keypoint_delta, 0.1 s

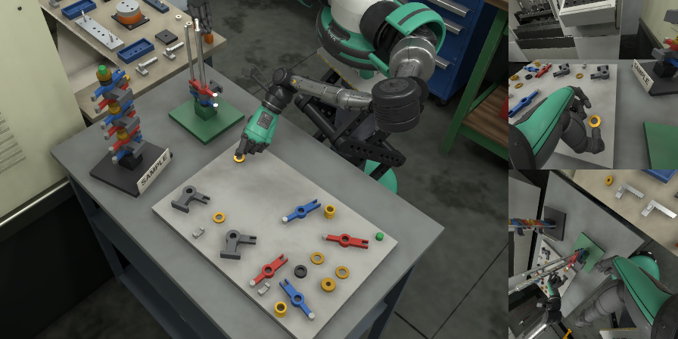R -140 832 1262, 51 17 -84, -42 90 -8, 96, tips 15 -12 123, 21 106 124, 4 106 125, -13 107 122, -28 104 102. L -50 1017 915, -46 88 10, 24 2 97, 26, tips 16 -18 106, 16 -75 107, 6 -44 74, -10 -40 66, -21 -39 60. Base. Camera 1079, -1 77 63, 100 1 0

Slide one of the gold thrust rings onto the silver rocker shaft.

R500500500t500500500r500500500l500500500 L499520490501500504499500496t501500500i500500500m500500500r500500500l500500500 B500500500
